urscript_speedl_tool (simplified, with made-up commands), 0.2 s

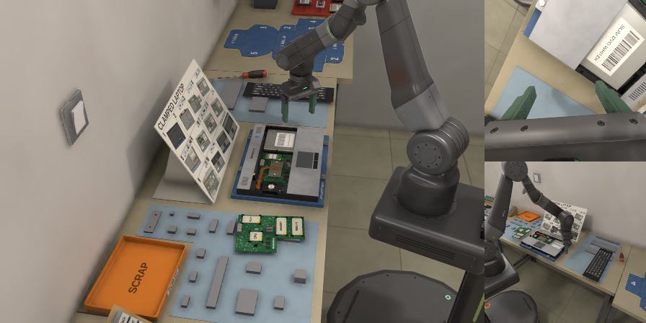R 162 873 1399, 0 100 0, -87 0 -50, 93. Base. Camera 1744, -1 60 80, 100 2 0

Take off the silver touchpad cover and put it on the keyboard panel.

speedl(in_tool([0.210, 0.103, 0.004, 0.01, -0.02, 0.80]), a=5)
rq_move(38)
set_base([0.000, 0.000, 0.00])
